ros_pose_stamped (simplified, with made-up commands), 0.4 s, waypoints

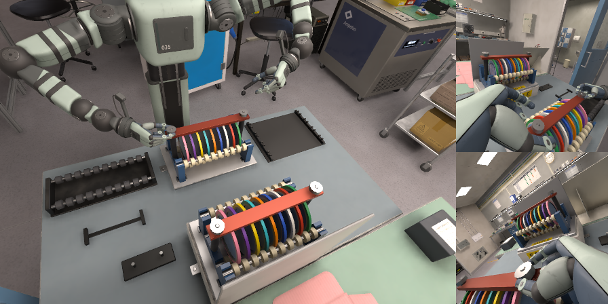R 480 -127 181, 0 99 -14, 100 0 0, 11, tips 12 23 103, 13 56 105, 6 37 54, -8 34 49. L 452 180 265, -28 -80 -53, -94 33 0, 34, tips 13 -8 104, 13 -71 105, 6 -36 62, -8 -33 55. Base. Camera 1009 -220 734, -55 32 -77, 41 91 9
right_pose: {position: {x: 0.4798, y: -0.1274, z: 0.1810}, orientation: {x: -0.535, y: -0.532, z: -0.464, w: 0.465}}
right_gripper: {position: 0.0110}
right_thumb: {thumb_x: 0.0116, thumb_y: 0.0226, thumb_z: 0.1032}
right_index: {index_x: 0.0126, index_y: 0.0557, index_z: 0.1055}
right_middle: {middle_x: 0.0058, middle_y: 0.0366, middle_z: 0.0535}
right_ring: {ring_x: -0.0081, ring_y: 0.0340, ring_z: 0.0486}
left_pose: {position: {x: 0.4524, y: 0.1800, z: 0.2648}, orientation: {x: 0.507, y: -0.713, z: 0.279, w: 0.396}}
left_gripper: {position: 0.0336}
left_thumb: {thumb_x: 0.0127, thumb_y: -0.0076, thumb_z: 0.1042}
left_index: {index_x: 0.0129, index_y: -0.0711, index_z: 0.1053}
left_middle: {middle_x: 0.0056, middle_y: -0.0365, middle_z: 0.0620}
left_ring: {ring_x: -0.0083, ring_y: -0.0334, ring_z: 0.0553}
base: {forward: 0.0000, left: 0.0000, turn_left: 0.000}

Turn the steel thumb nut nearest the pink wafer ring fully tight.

right_pose: {position: {x: 0.4808, y: -0.1272, z: 0.1805}, orientation: {x: -0.587, y: -0.474, z: -0.509, w: 0.415}}
right_gripper: {position: 0.0000}
right_thumb: {thumb_x: 0.0184, thumb_y: 0.0577, thumb_z: 0.0861}
right_index: {index_x: 0.0211, index_y: 0.0170, index_z: 0.0812}
right_middle: {middle_x: 0.0058, middle_y: 0.0371, middle_z: 0.0531}
right_ring: {ring_x: -0.0081, ring_y: 0.0345, ring_z: 0.0482}
left_pose: {position: {x: 0.4533, y: 0.1806, z: 0.2641}, orientation: {x: 0.506, y: -0.713, z: 0.279, w: 0.397}}
left_gripper: {position: 0.0340}
left_thumb: {thumb_x: 0.0125, thumb_y: -0.0073, thumb_z: 0.1041}
left_index: {index_x: 0.0129, index_y: -0.0709, index_z: 0.1053}
left_middle: {middle_x: 0.0056, middle_y: -0.0365, middle_z: 0.0621}
left_ring: {ring_x: -0.0081, ring_y: -0.0344, ring_z: 0.0538}
base: {forward: 0.0001, left: 0.0002, turn_left: 0.001}
